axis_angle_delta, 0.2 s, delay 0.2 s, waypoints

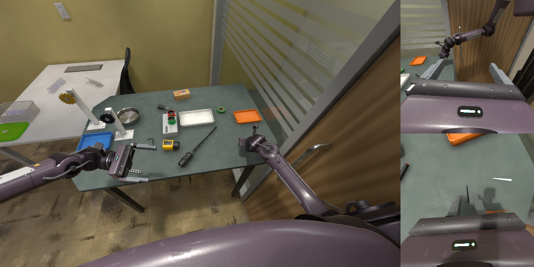R 557 -371 35, 55 -19 -82, -32 -95 0, 29. L 406 113 263, -24 -97 -8, -97 24 -9, 110. Base. Head -11 52. Camera 129 -15 748, 60 -12 -79, -20 -98 0

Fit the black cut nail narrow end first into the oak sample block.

right position: 0.0 -0.1 -1.0; rotation: 0.13 0.72 0.69 0.7
left position: 0.0 0.0 0.0; rotation: 0.04 -0.98 -0.22 0.1
head: -0.1 0.0
